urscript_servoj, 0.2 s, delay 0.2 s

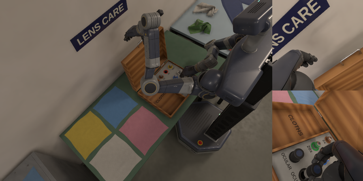R joints 8 37 -91 126 6 -104 63, 264 61 100, 0 0 -100, 86 50 0, 24, tips 15 25 124, 24 64 126, 6 64 125, -10 43 56, -22 41 51. L joints 38 103 -36 78 66 -116 29, 519 244 486, 0 0 -100, -100 0 0, 96, tips 15 12 123, 21 -106 124, 4 -106 125, -13 -107 122, -28 -104 102. Torso joints 576. Base. Camera -4 732 1224, 39 -29 -87, -74 -66 -11
servoj([0.1455, 0.6522, -1.5955, 2.1991, 0.1041, -1.8087, 1.0985]) # right
rq_move(192) # right
set_thumb([0.015, 0.025, 0.124]) # right
set_index([0.024, 0.064, 0.126]) # right
set_middle([0.006, 0.064, 0.125]) # right
set_ring([-0.010, 0.043, 0.056]) # right
set_little([-0.022, 0.041, 0.051]) # right
servoj([0.6703, 1.8032, -0.6237, 1.3573, 1.1439, -2.0165, 0.5013]) # left
rq_move(0) # left
set_thumb([0.015, 0.012, 0.123]) # left
set_index([0.021, -0.106, 0.124]) # left
set_middle([0.004, -0.106, 0.125]) # left
set_ring([-0.013, -0.107, 0.122]) # left
set_little([-0.028, -0.104, 0.102]) # left
set_torso([0.576])
set_base([0.000, 0.000, 0.0000])

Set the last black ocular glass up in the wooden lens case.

servoj([0.2028, 0.6328, -1.6642, 2.1826, 0.0742, -1.7570, 1.1007]) # right
rq_move(232) # right
set_thumb([0.017, 0.038, 0.122]) # right
set_index([0.023, 0.056, 0.124]) # right
set_middle([0.006, 0.059, 0.123]) # right
set_ring([-0.011, 0.042, 0.057]) # right
servoj([0.6706, 1.8014, -0.6241, 1.3597, 1.1434, -2.0159, 0.5022]) # left
